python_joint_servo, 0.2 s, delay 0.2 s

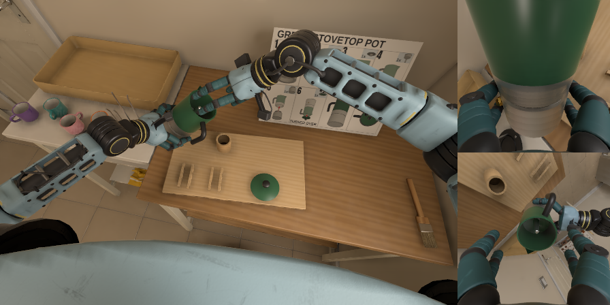R joints 68 25 -75 93 -93 55 107, 484 90 249, 6 69 -72, -69 55 47, 105, tips 19 -60 131, 19 61 131, -19 60 131, -19 -60 131. L joints -9 53 -18 119 39 -40 62, 478 221 117, 64 -36 -68, -74 -52 -43, 86, tips 19 51 131, 19 -51 132, -19 -53 132, -19 54 132. Torso joints 843. Base. Head 8 62. Camera 119 11 673, 46 6 -88, 14 -99 0
right.servo_j([1.179, 0.437, -1.313, 1.627, -1.615, 0.952, 1.871])
right.gripper.move(0.105)
right.move_thumb(0.019, -0.060, 0.131)
right.move_index(0.019, 0.061, 0.131)
right.move_middle(-0.019, 0.060, 0.131)
right.move_ring(-0.019, -0.060, 0.131)
left.servo_j([-0.163, 0.917, -0.315, 2.078, 0.672, -0.690, 1.074])
left.gripper.move(0.086)
left.move_thumb(0.019, 0.051, 0.131)
left.move_index(0.019, -0.051, 0.132)
left.move_middle(-0.019, -0.053, 0.132)
left.move_ring(-0.019, 0.054, 0.132)
torso.move(0.843)
base.move(0.000, 0.000, 0.000)
head.move(0.140, 1.082)

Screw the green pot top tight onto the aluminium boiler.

right.servo_j([1.304, 0.749, -1.329, 1.981, -1.870, 0.960, 1.464])
left.servo_j([-0.385, 0.510, -0.230, 1.884, 0.507, -0.194, 1.246])
left.gripper.move(0.071)
left.move_thumb(0.019, 0.016, 0.128)
left.move_index(0.020, 0.000, 0.123)
left.move_middle(-0.018, 0.000, 0.123)
left.move_ring(-0.018, 0.002, 0.124)
